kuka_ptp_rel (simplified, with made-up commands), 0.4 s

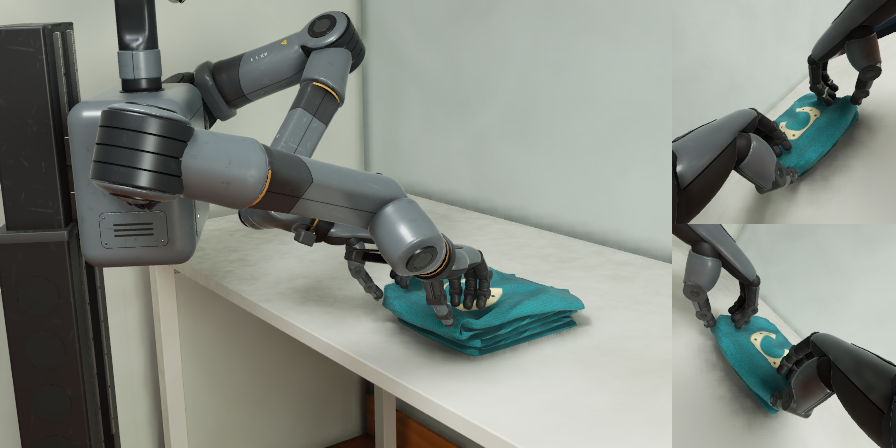R joints 41 102 -54 131 128 -17 -41, 497 -210 71, 21 28 -94, 55 76 35, 25, tips 17 26 124, 25 68 124, 6 68 124, -14 68 121. L joints 115 17 -107 127 57 -97 153, 417 -93 72, 34 7 -94, -91 -22 -35, 26, tips 17 -26 124, 25 -68 125, 6 -68 124, -14 -68 121. Torso joints 532. Base. Camera 282 -1392 507, 4 97 -25, 100 -5 -3

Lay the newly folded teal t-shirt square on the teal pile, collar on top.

R: PTP_REL {A1 2.47, A2 3.40, A3 3.34, A4 0.91, A5 3.54, A6 -3.73, A7 2.34}
R: GRIP(35.6)
R: SET_thumb({thumb_x -0.1, thumb_y -5.0, thumb_z -0.1})
R: SET_index({index_x 0.6, index_y 6.1, index_z 0.0})
R: SET_middle({middle_x 0.0, middle_y 5.3, middle_z -0.2})
R: SET_ring({ring_x -0.6, ring_y 4.6, ring_z 0.2})
L: PTP_REL {A1 3.05, A2 4.19, A3 4.04, A4 2.36, A5 3.65, A6 -0.50, A7 -3.23}
L: GRIP(36.3)
L: SET_thumb({thumb_x -0.7, thumb_y 5.4, thumb_z -0.1})
L: SET_index({index_x 0.5, index_y -5.3, index_z -0.2})
L: SET_middle({middle_x 0.0, middle_y -5.3, middle_z -0.2})
L: SET_ring({ring_x -0.5, ring_y -5.7, ring_z 0.1})
SET_torso({t1 -0.8})
